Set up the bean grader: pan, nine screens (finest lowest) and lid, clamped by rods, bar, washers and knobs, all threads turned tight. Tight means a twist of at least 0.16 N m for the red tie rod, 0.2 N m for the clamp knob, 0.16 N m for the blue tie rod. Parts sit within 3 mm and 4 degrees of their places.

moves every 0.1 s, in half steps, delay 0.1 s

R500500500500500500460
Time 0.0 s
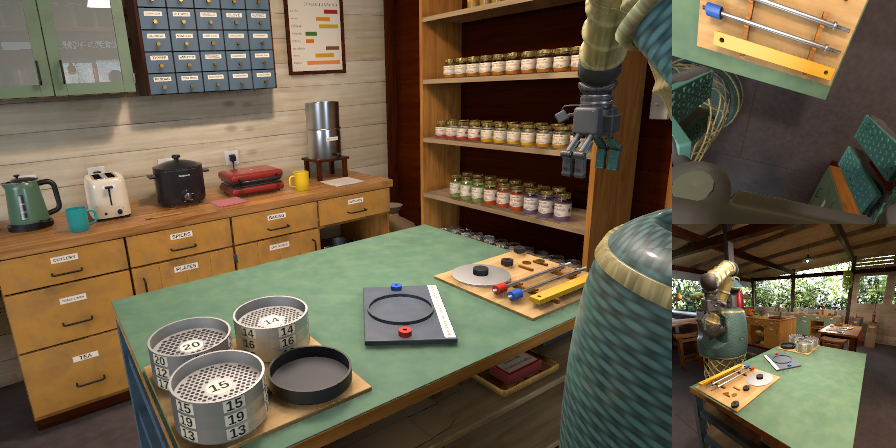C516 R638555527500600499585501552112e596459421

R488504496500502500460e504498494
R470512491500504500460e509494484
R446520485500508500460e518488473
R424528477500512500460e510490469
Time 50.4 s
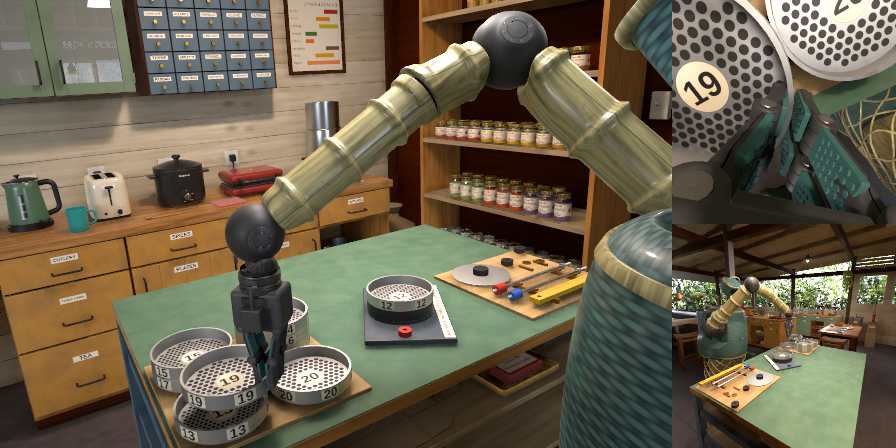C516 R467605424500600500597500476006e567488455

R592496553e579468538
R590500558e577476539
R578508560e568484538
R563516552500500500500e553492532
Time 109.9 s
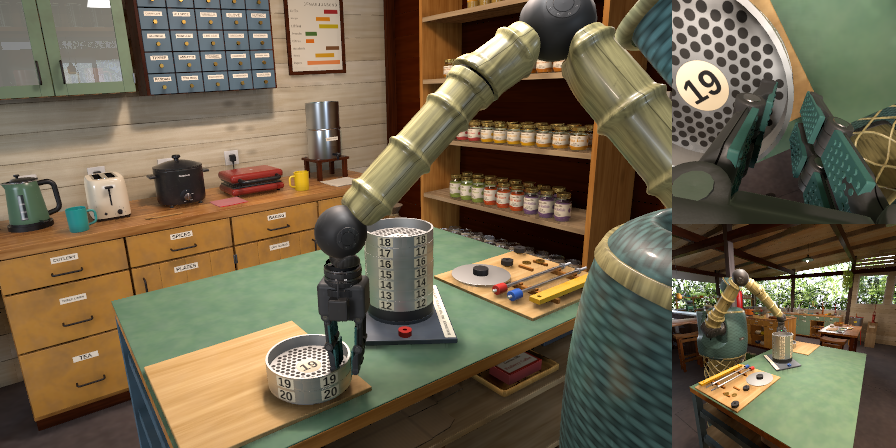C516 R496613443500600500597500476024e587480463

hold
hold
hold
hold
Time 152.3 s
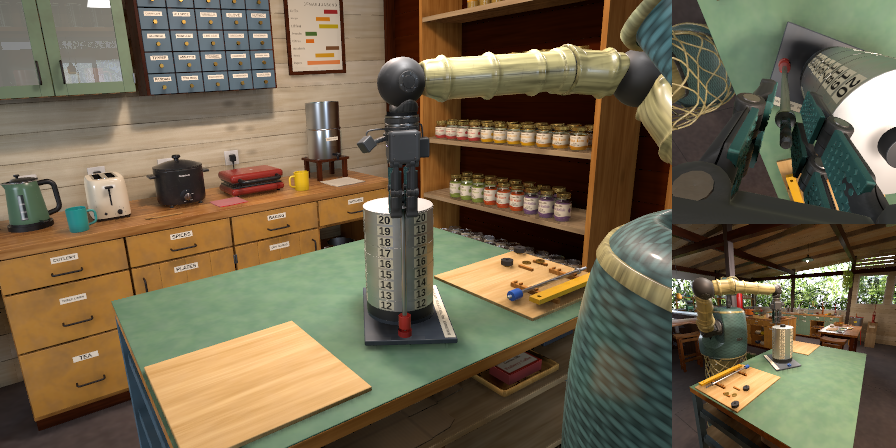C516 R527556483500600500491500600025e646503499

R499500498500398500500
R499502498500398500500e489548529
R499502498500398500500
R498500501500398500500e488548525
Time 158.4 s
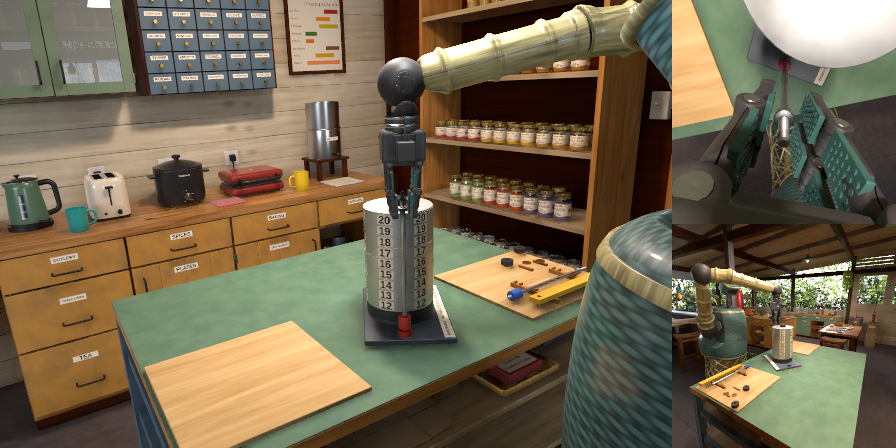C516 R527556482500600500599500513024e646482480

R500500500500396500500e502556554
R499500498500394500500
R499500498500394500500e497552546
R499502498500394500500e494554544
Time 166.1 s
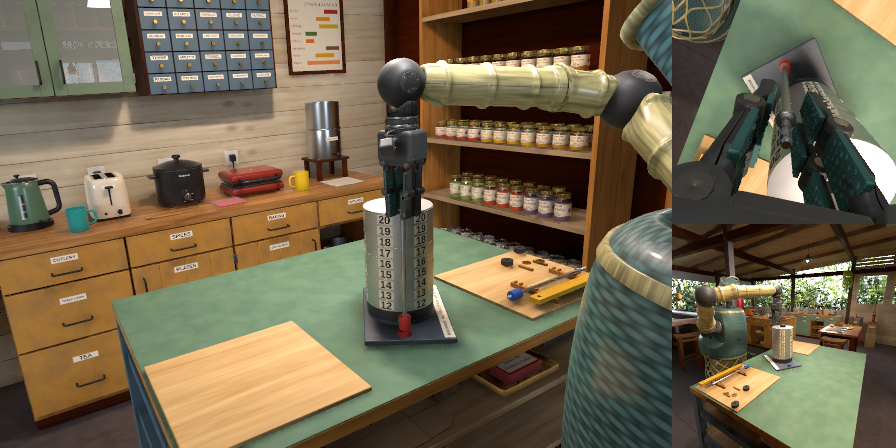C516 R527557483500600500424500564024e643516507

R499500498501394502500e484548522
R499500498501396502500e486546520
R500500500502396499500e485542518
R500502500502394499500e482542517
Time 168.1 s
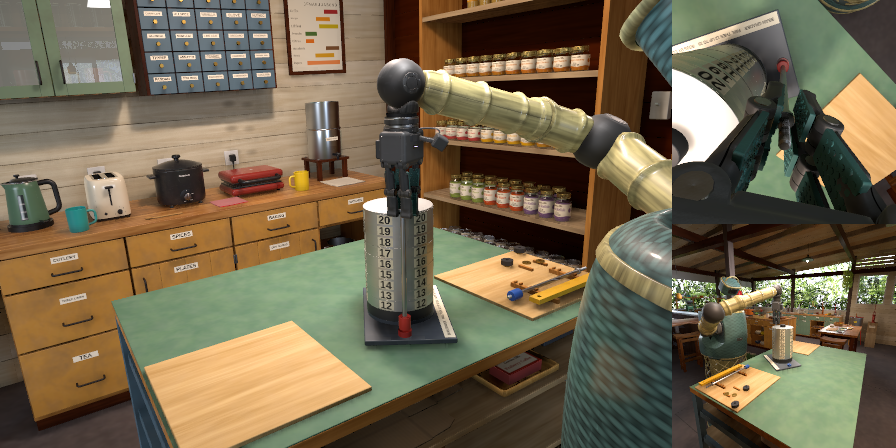C516 R527557483500600500434500425012e637534515

R501500497500608500500e518456483
R501500497499608498500e515456482
R501500497499608498500
R501500497499606498500e514454478
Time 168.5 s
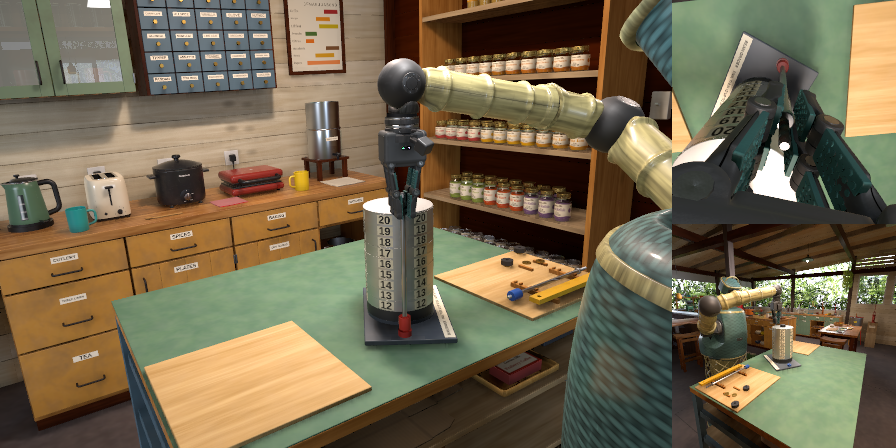C516 R527557483500600500400500495012e640525512

R501500497499606498500e512458479
R501500497499608498500e511456477
R501500497499608498500
R501500497499608498500e512452473
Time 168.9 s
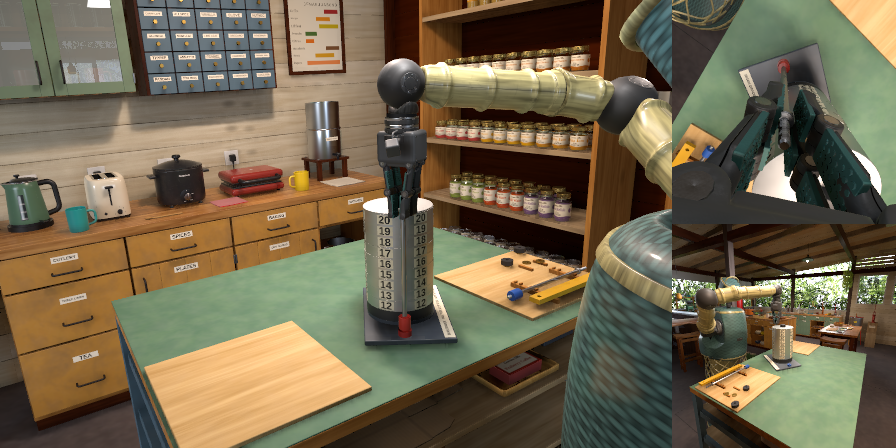C516 R527557483500600500427500568012e643516507

R501500497500608500500
R501500497500606500500e508452468
R501500497499606498500e506454468
R499500498499608498500e504450463
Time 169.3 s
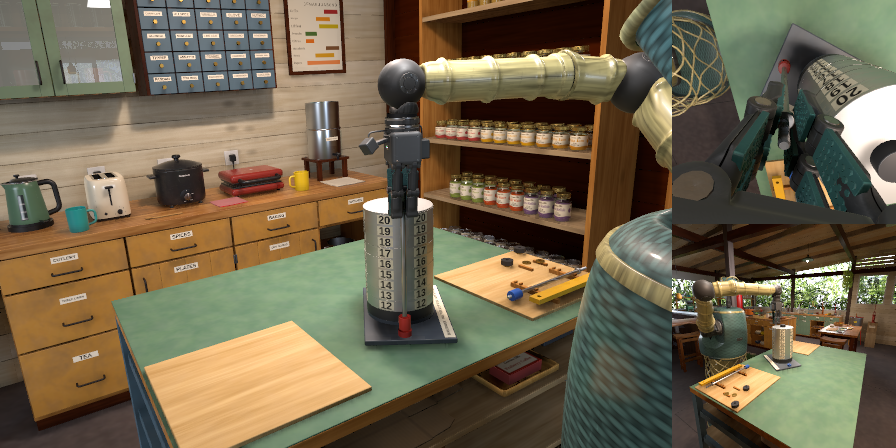C516 R527557483499600500499500600012e646505501

R499500498499606498500e503448461
R502500499499606498500e503448459
R502500499499606498500e501446455
R501500497502608499500e499446449
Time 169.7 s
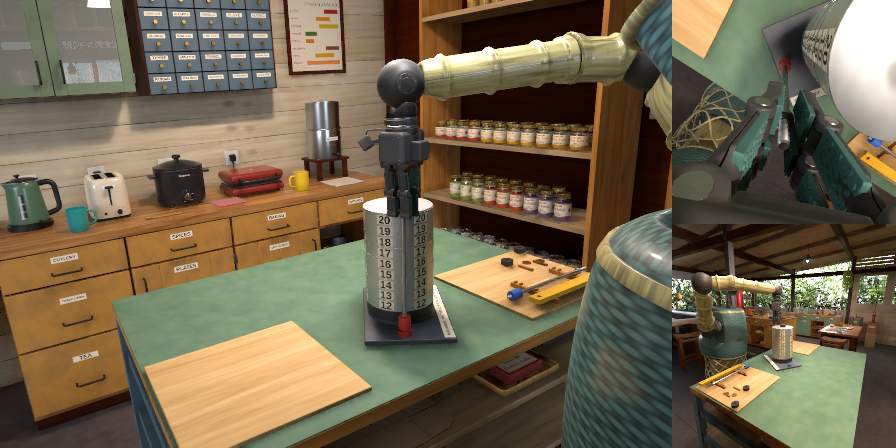C516 R527557483500600500571500570012e646494492

R499500498502608499500
R500500500500608500500e493446443
R500500500499606498500
R502500499499606498500e489448438
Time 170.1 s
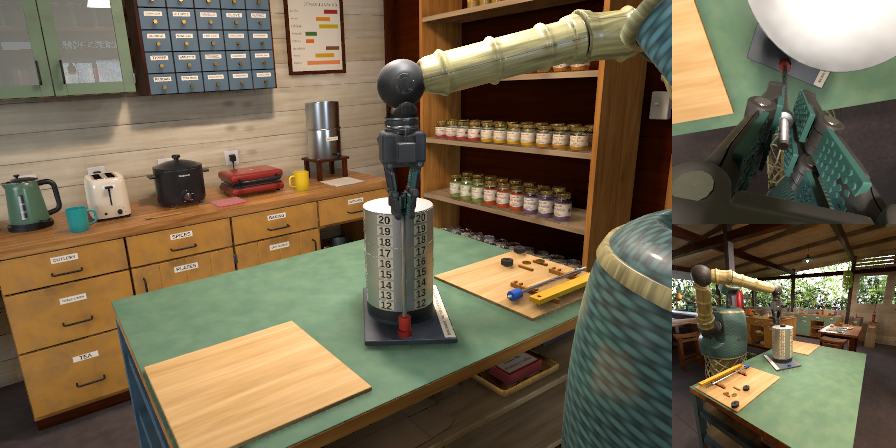C516 R527557483500600500600500496012e646482481

R502500499500604500500
R500500500500598500512e484454436
R500500500502562499500
hold
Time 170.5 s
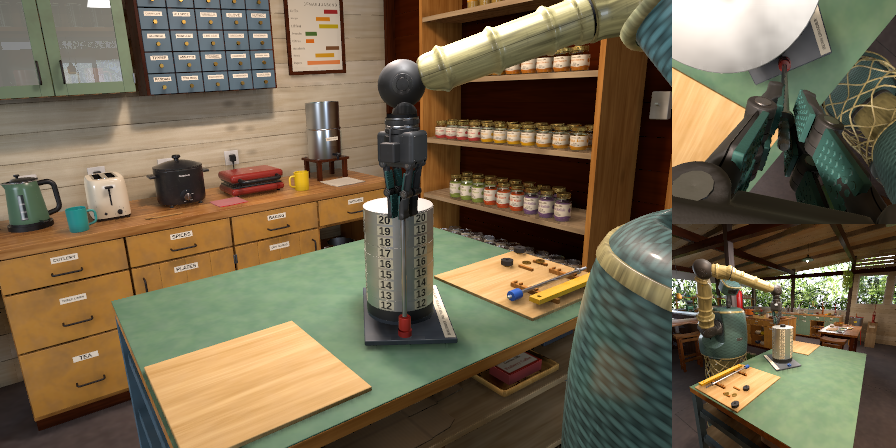C516 R527557483500600499568500427015e643472467

hold
R500500500500492500500
R499500498500456500500e509522533
R499500498500418500500e514540559
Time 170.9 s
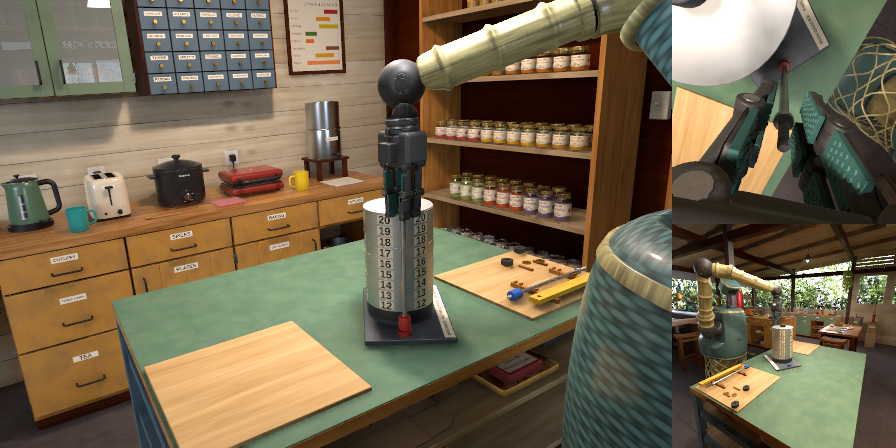C516 R527557483500600500563500422024e642470465

R501502502500402500500e515550567
R501500502500400500500
R499498498500400500500e510552558
R499500496500398500500e506554559
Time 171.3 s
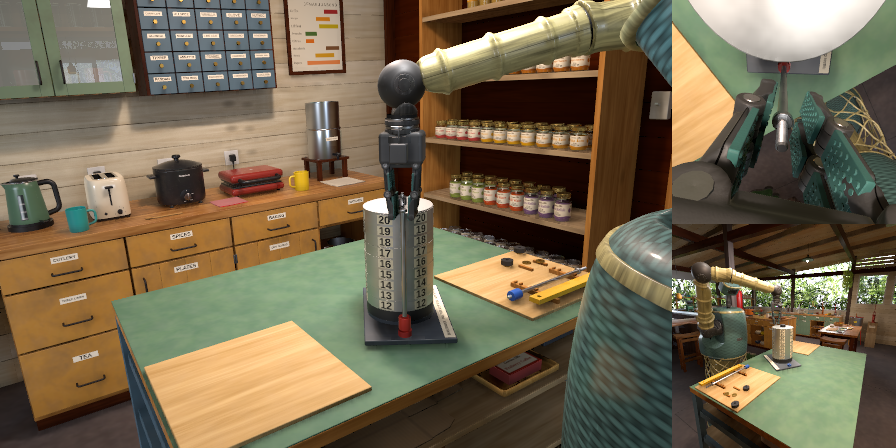C516 R527557483500600500598500480024e645480478

R500502500500398500500e504552554
R500502500500400500500e500550549
R499500498500400500500
R500500500500398500500e497550541
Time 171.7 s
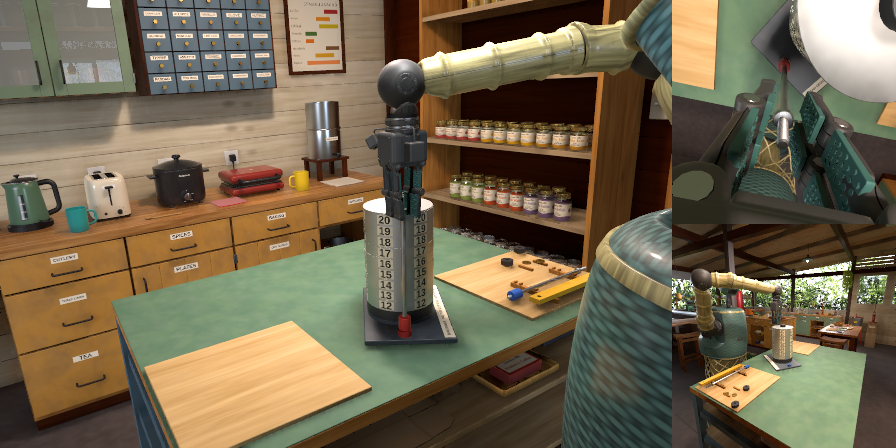C516 R527557483500600500584500554024e647491490

R500500500500398500500e495554542
R500502500500400500500e494552538
R499500498500400500500e493548534
R499500498500400500500
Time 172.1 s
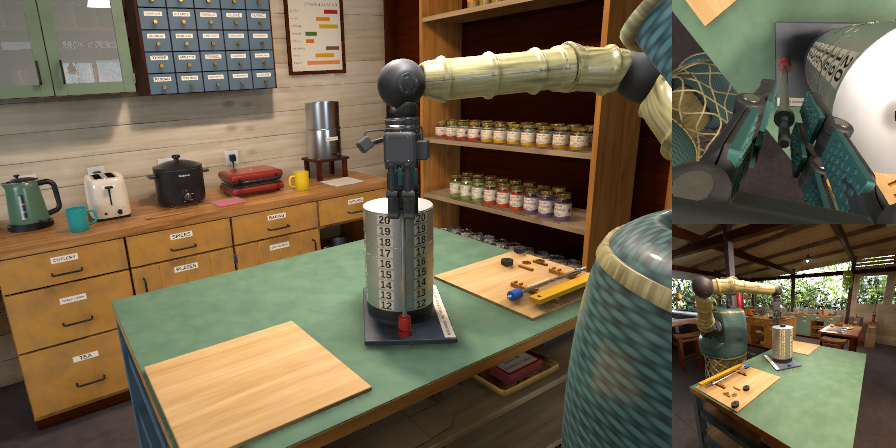C516 R527557483500600500523500597024e646502499

R497500499500400500500e490546531
R497502499500398500500
R500502500500398500500e488546527
R501500497501398502500e490548527
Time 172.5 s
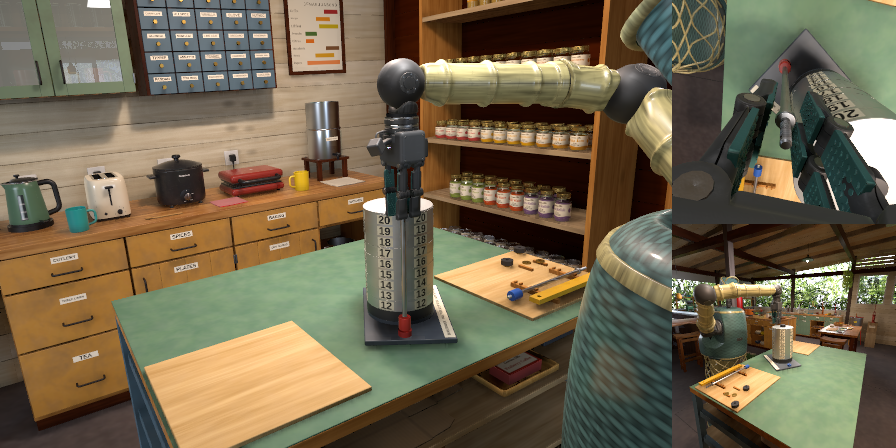C516 R527557483500600500448500586024e644512505

R499500498501398502500e489546523
R498500501500400500500e486542520
R498500501502400499500e484544520
R499500498502398499500
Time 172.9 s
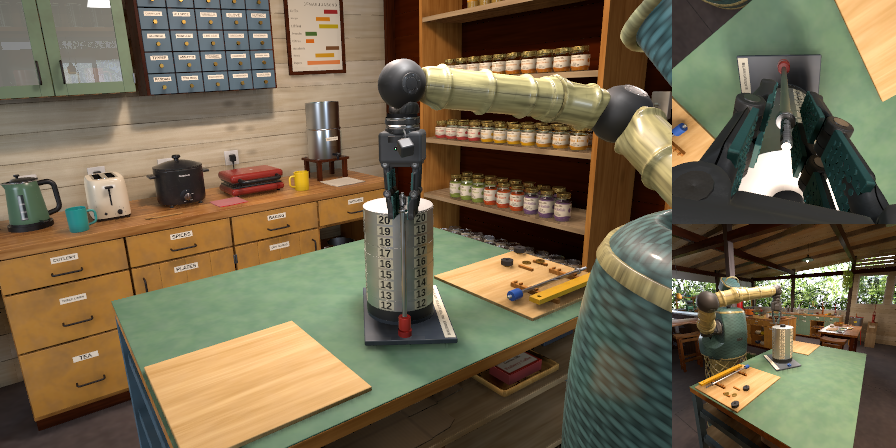C516 R527557483500600500403500525024e642522510

R501502497500398500500e484540516
R499500498500398500500
R498502501500400500500e482542515
R500500500500406500500
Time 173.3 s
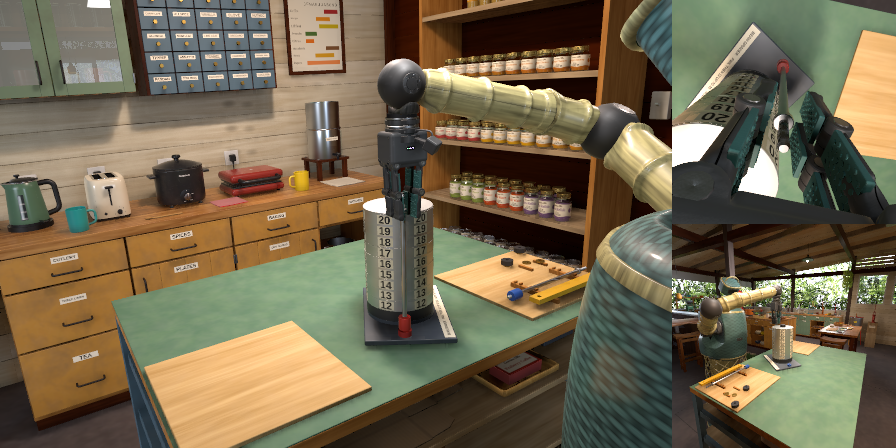C516 R527557483500600500413500450024e638531514

R500500500500442500500
R499500498500480500500e495510504
R499500498
R500500500500500500476
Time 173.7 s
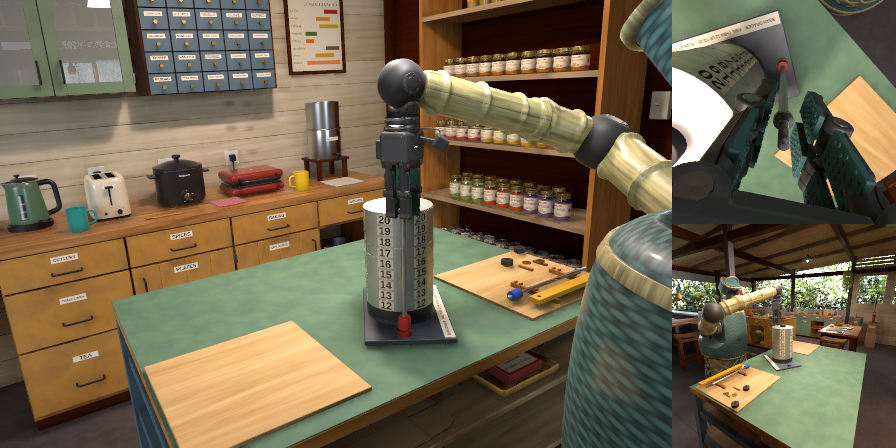C516 R527557483500600500444500417024e636536516

hold
hold
hold
hold
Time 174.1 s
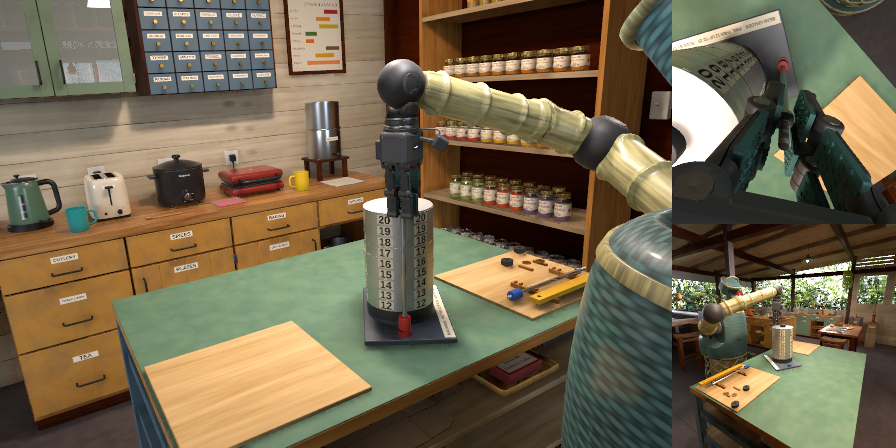C516 R527557483500600500444500417012e636536516

hold
R501500497500544500500e506484494
R501500497499586498500e515466488
R501500497499600498500e514460487
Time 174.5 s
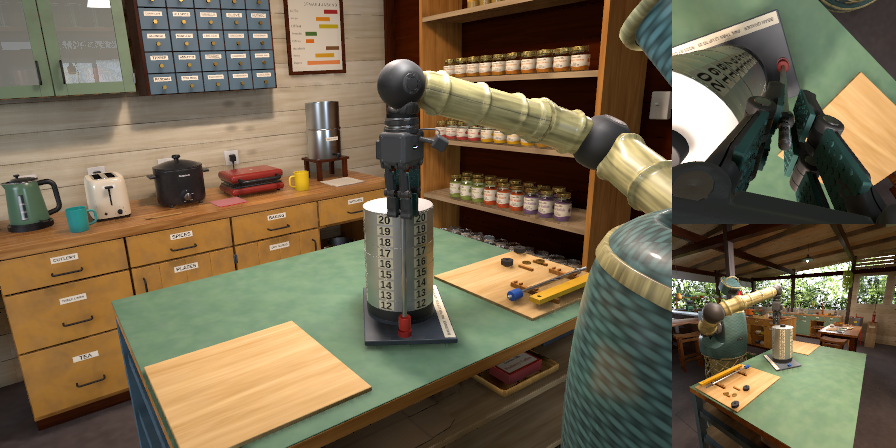C516 R527557483500600500434500425012e637535516

R501500497499604498500e514460485
R501500497500604500500
R501500497499602498500e515458482
R501500497499602498500e511460483
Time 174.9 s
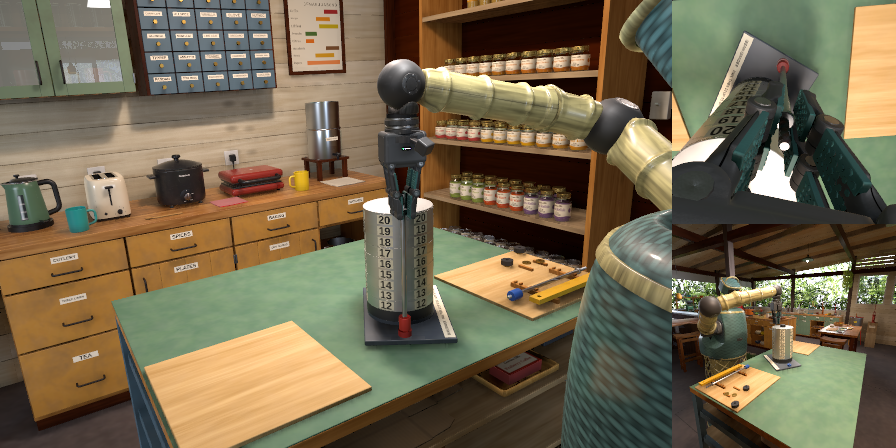C516 R527557483499600500400499492012e640526512

R501500497499602498500e510458480
R501500497499604498500
R501500497499602498500e510454475
R501500497500602500500e509458478
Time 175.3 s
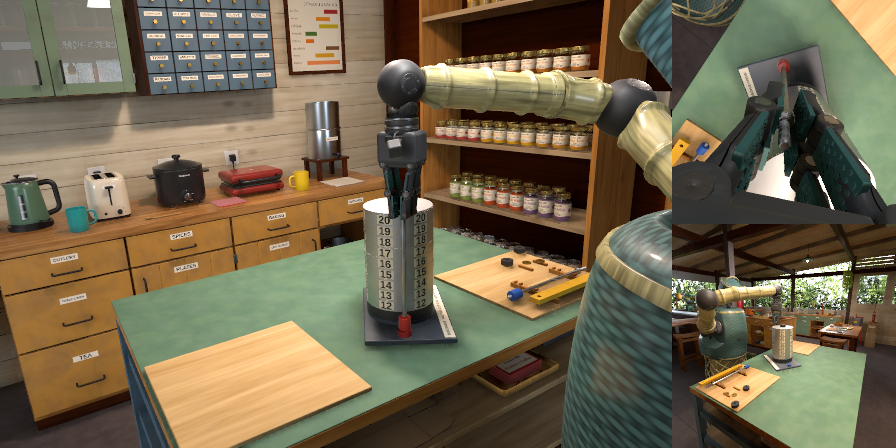C516 R527557483500600500423500564012e643517508

R501500497500602500500
R501500497499602498500e507452470
R499500498499604498500e504456469
R501500497499604498500
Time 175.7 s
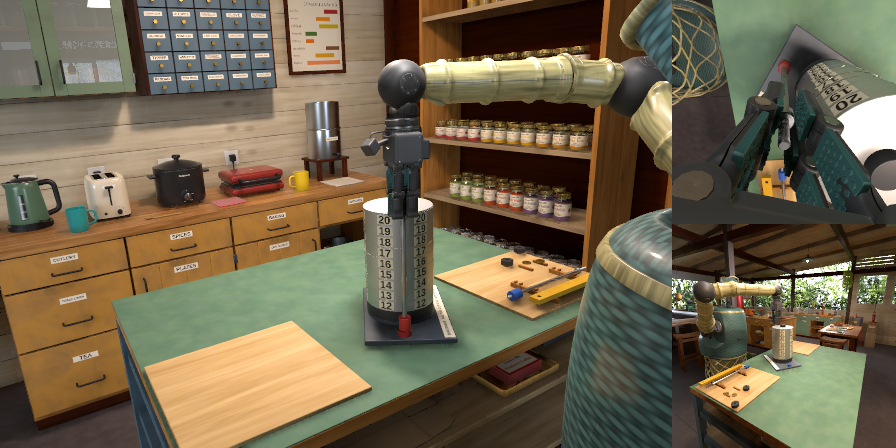C516 R527557483500600500489500599012e645507502

R501500497499604498500e504450463
R501500497499602498500e503454465
R502500499500602500500e503452461
R501500497500602500500
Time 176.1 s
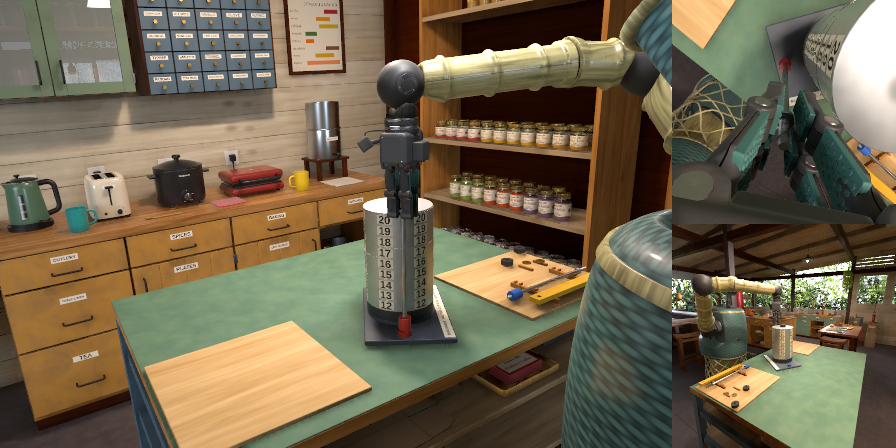C516 R527557483500600500562500578012e646497494

R499500498501602497500e496448453
R500500500501602497500
R500500500499602498500e494450447
R501500497500602500500e492452446
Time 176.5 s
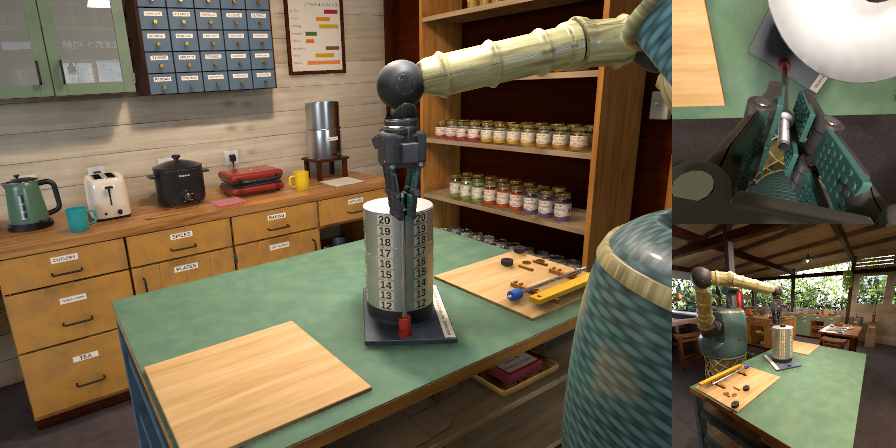C516 R527557483500600500599500512012e646485484

R502500499500602500500
R500500500500602500500e487450437
R500500500501594497512
R500500500501558497500
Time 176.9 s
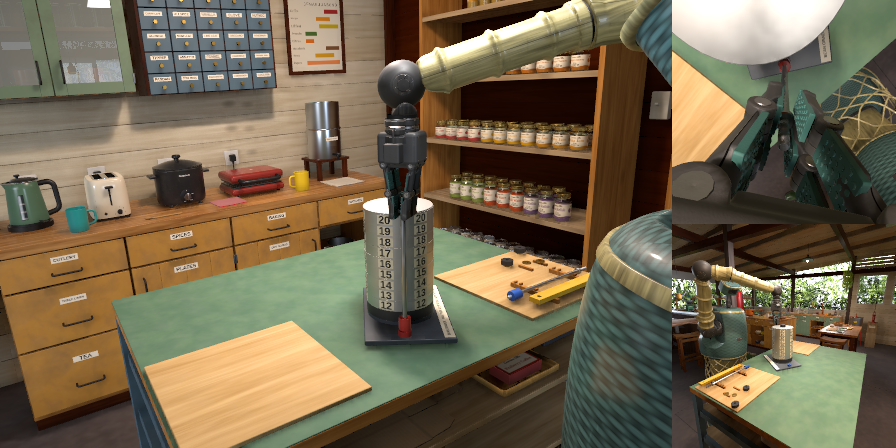C516 R527557483499600500580500439012e644475471

R500500500500520500500e498492488
hold
R501500502500492500500
R499498498502456499500e508520529
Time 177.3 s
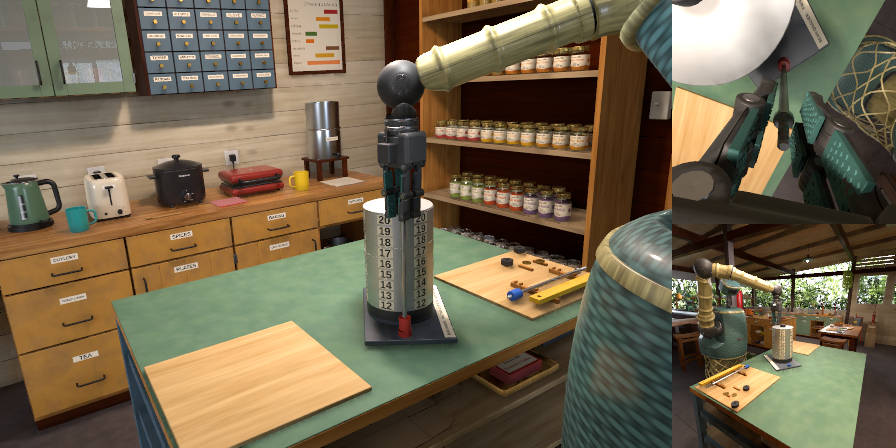C516 R527557483500600500561500421024e642471466

R499500496502418499500
R501502502500402500500e516548564
R501500502498400501500
R500500500500400500500e510552560
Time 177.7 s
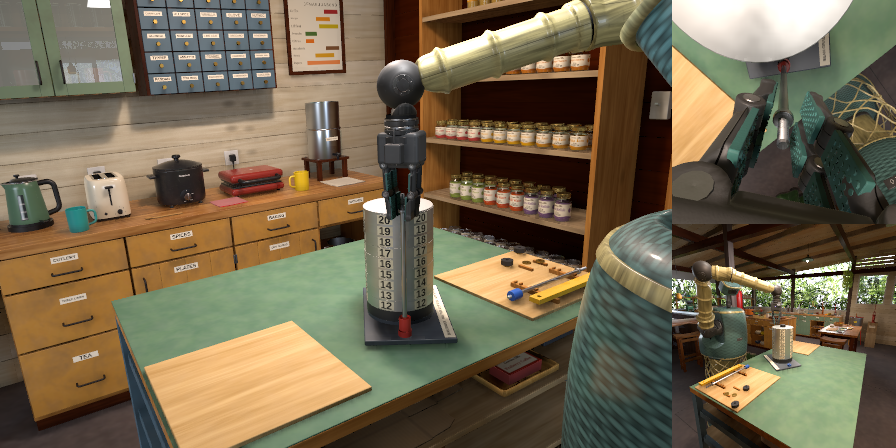C516 R527557483500600500592500462024e645478476

R499500496500400500500
R499500498500398500500e504554554
R500500500500398500500
R500502500500400500500e499552545
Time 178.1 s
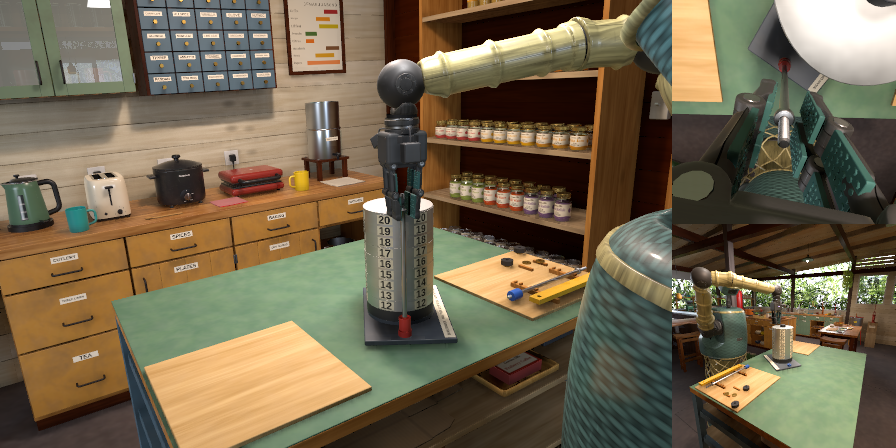C516 R527557483500600500593500537024e646489488

R499500498500400500500
R499500498500398500500e495550540
R500500500500398500500e493552541
R498502501500400500500
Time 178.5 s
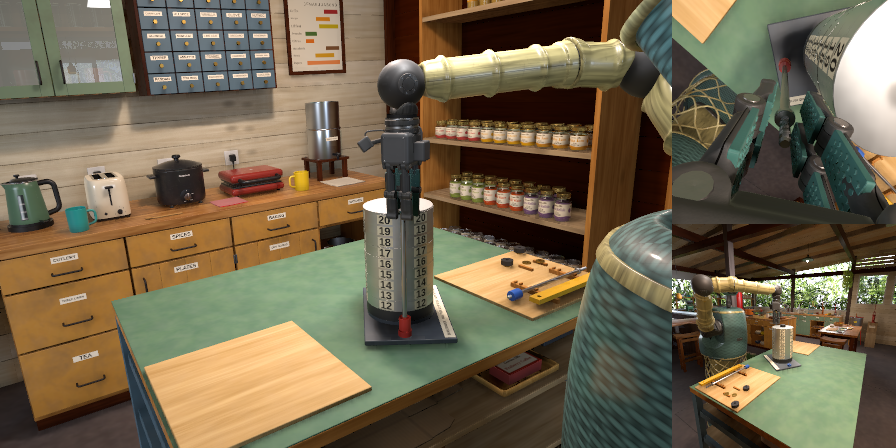C516 R527557483500600500541500591024e646500497

R497502499500400500500e491548530
R499500498500398500500
R500500500500398500500e491548529
R500500500500400500500e489548529
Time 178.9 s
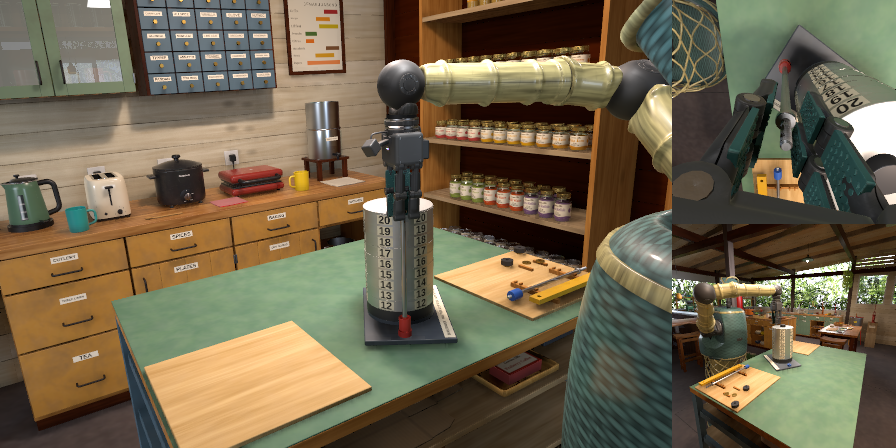C516 R527557483500600500465500594024e645510504

R499502498500398500500
R499502498500398500500e486542522
R499500498500400500500e486546522
R500500500501400502500e486544520
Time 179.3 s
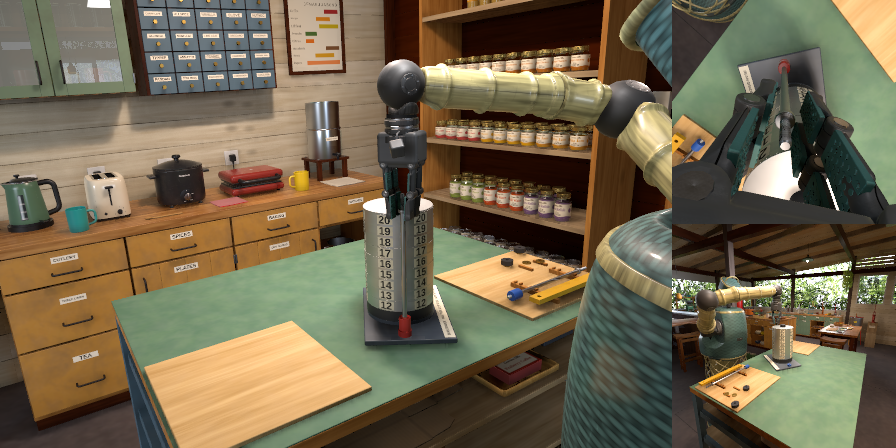C516 R527557483500600500410500543024e642520510

R500500500501398502500e485542518
R499500498502398499500e484540516
R499500498502398499500e482540515
R499500498500398500500
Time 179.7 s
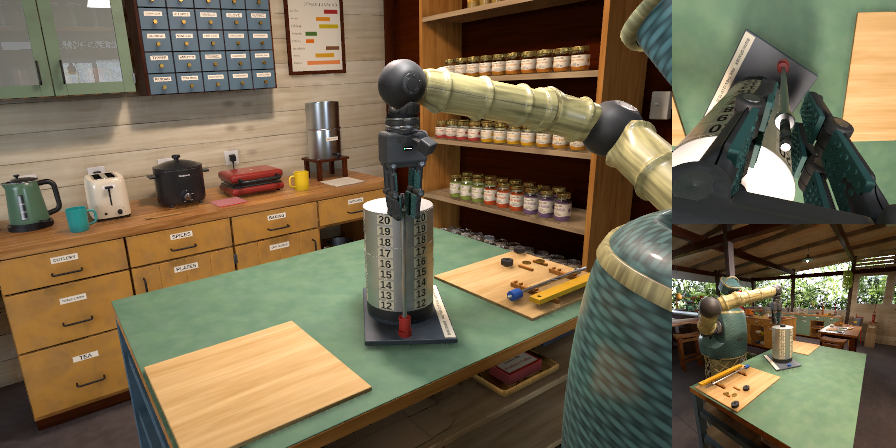C516 R527557483500600500405500468024e639530514

R500500500500406500500e485536512
R500500500500442500500
R497502499500480500500
R499500498
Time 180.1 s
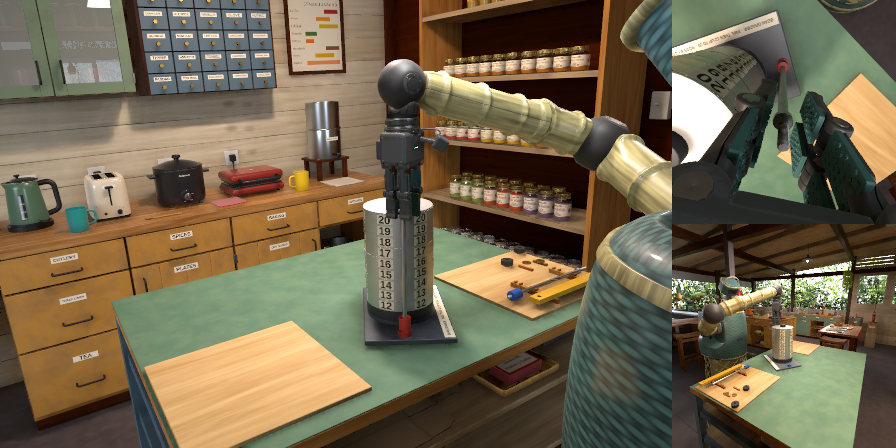C516 R527557483500600500443500418024e636537516

R501498497500500500476
hold
hold
R499500498
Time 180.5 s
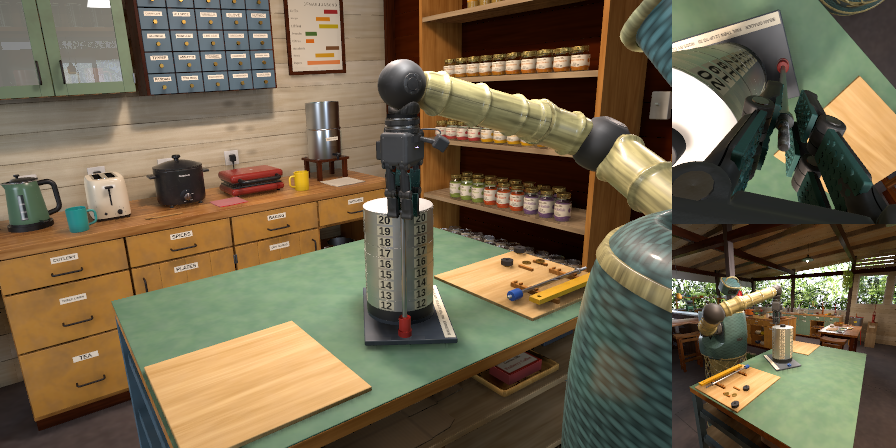C516 R527557483500600500444500417013e636537516

hold
hold
R501500497500544500500e507484495
R501500497499588498500e511468490
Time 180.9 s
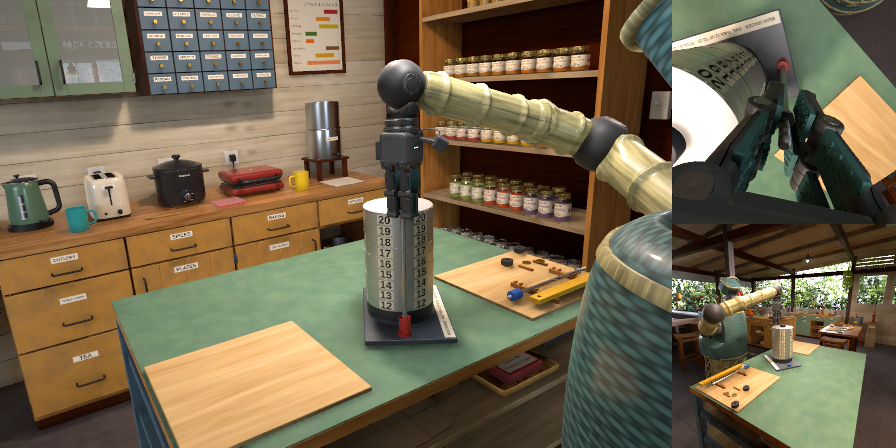C516 R527557483500600500444500417012e636537516

R501500497499602498500e514460487
R501500497499602498500e514460485
R501500497500602500500
R501500497500604500500e515458482
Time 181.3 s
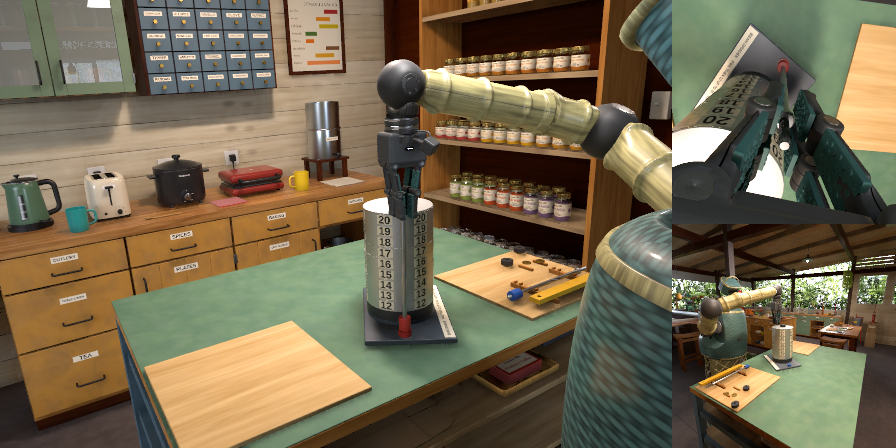C516 R527557483500600500404500474012e639529513

R501500497499604498500
R501500497499604498500e510456480
R501500497499604498500
R501500497499604498500e511456477
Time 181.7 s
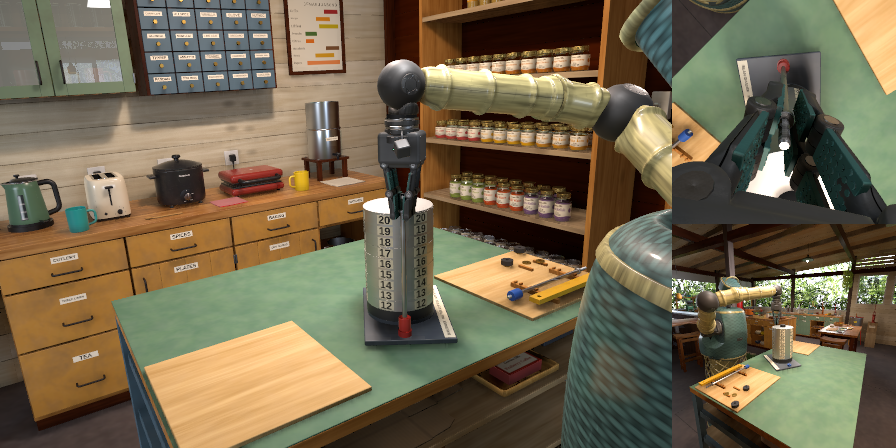C516 R527557483500600500413500550012e642520509

R501500497499604498500
R501500497499602498500e508456474
R501500497499602498500
R501500497499604498500e508452468
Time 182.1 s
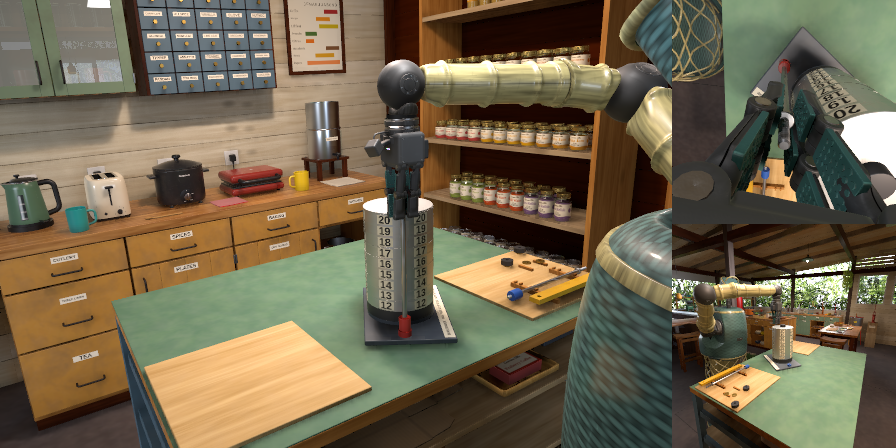C516 R527557483500600500473500596012e645510504

R501500497500604500500e506454468
R501500497500604500500e505452465
R501500497499604498500e503450461
R501500497499602498500e500450458
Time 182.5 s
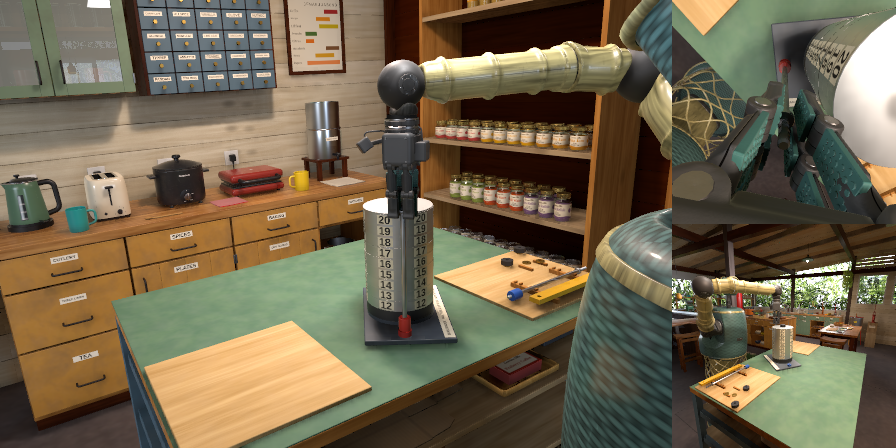C516 R527557483499600500549500587012e646499497

R502500499499602498500e500448456
R502500499499600498500e497450454
R499500498502582499500
R500500500502560499500e496470470
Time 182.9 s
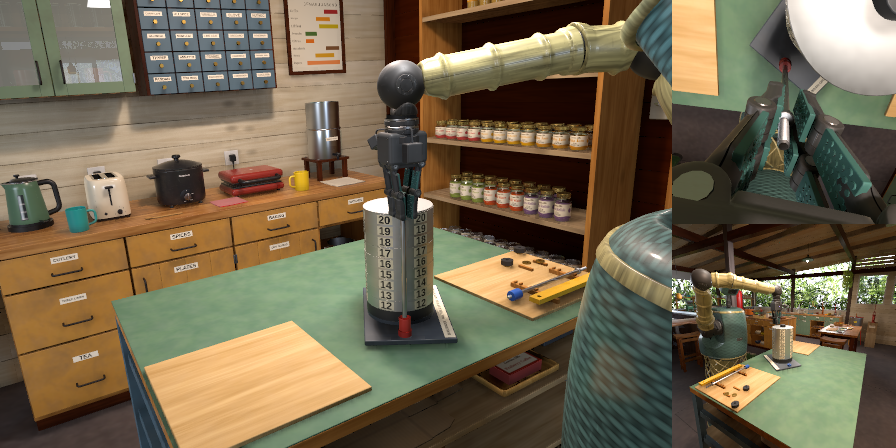C516 R527557483500600500596500528012e646489487

R502500499500550500500
R500500500500546500500
R500500500499546498500e493478475
R500500500499548498500
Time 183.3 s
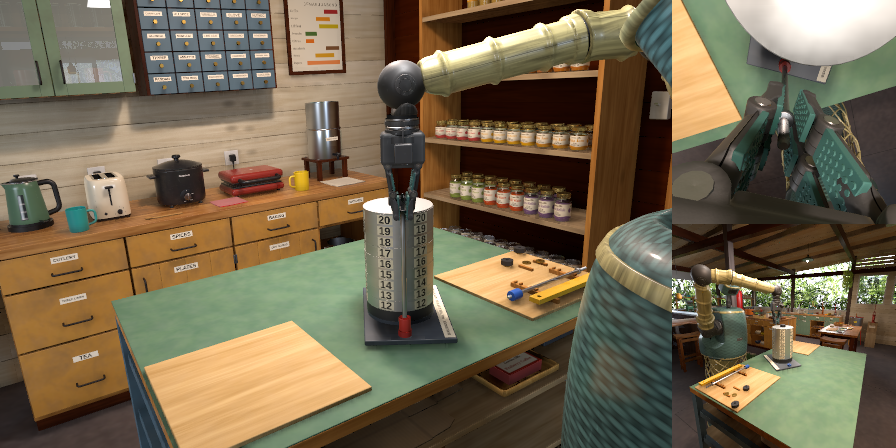C516 R527558483500600500599500488012e646483481

R502500499500548500500e495476474
R501500497502546499500
R500500500500546500500
R500500500500546500500e493480473
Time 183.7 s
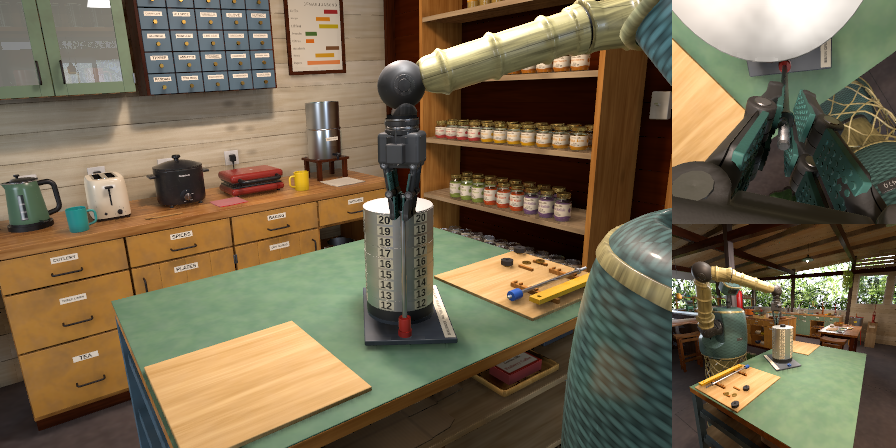C516 R527558483500600500589500454012e645477475

R500500500500534500500
R500500500500522500500
R500500500500498500500
hold
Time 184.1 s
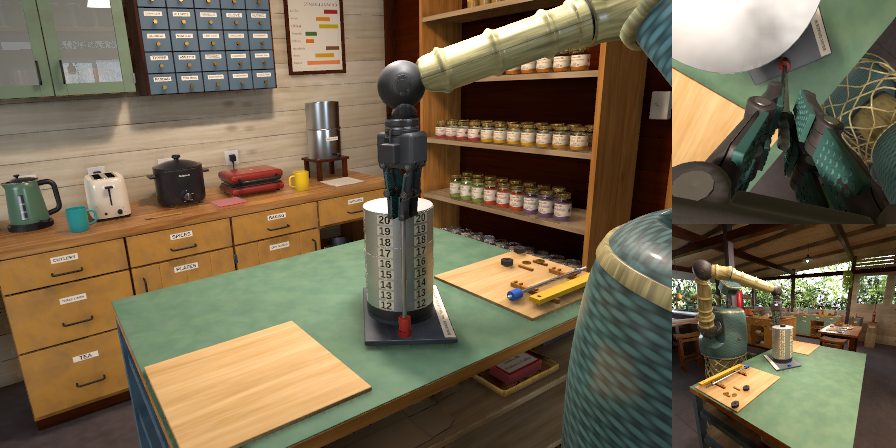C516 R527558483500600500574500433012e644474471

hold
hold
hold
R500500500500508500500
R500500500500514500500
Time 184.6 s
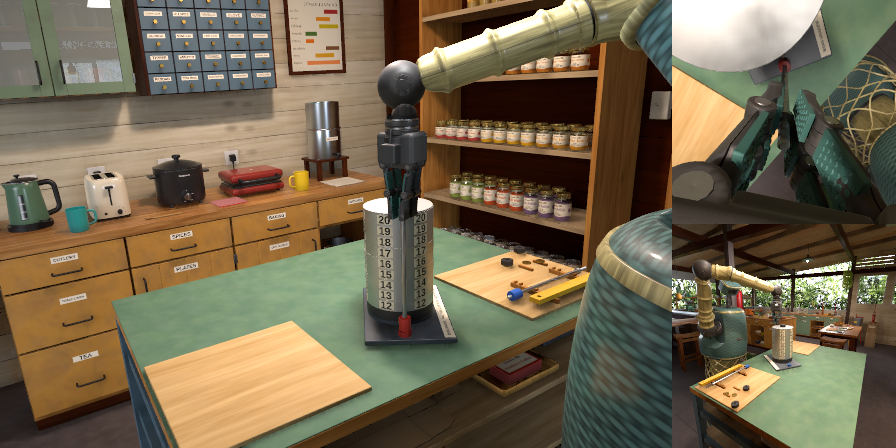C516 R527558483500600500576500436012e644474471

R500500500500510500500
hold
hold
R500500500500502500514
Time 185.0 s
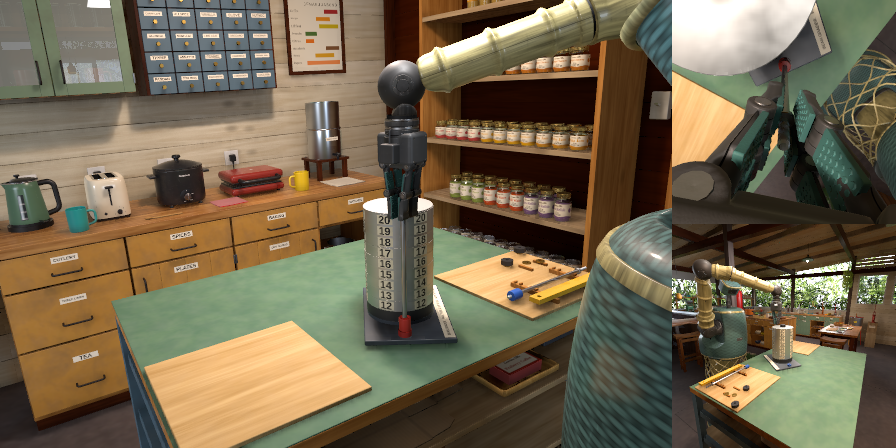C516 R527558483499600500572500431012e643473470

hold
hold
hold
R499488498e503502501
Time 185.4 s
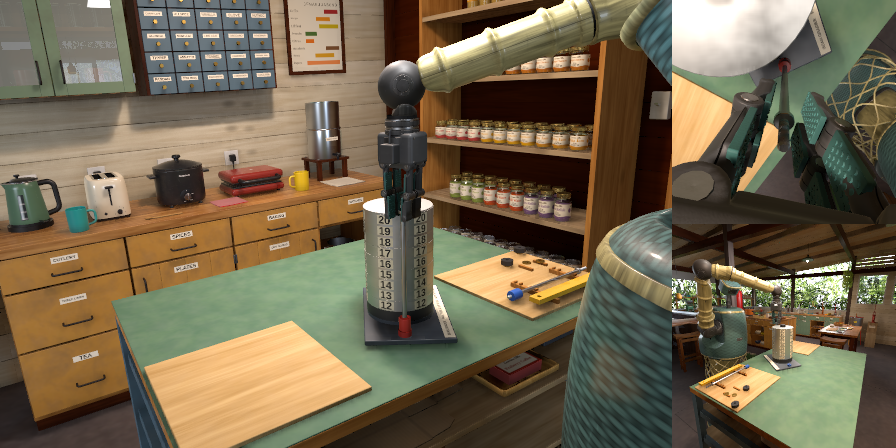C516 R527558483499600500572500431026e643473470

R499468498e505498496
R502446499e509492490
R503432501e511490488
R511442507497502503497
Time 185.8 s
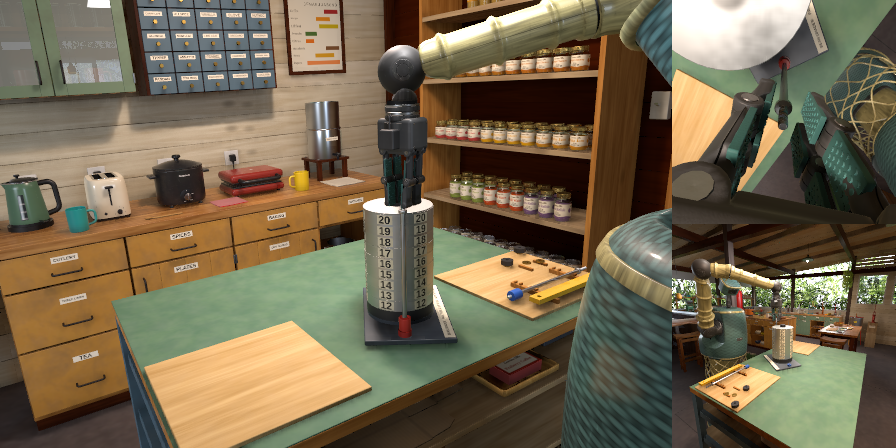C516 R527549483499600500572500430026e645473469

R528474514494502506500
R549508525489504510500
R564534533486506513500e586538542
R573548538484506516500e602552549
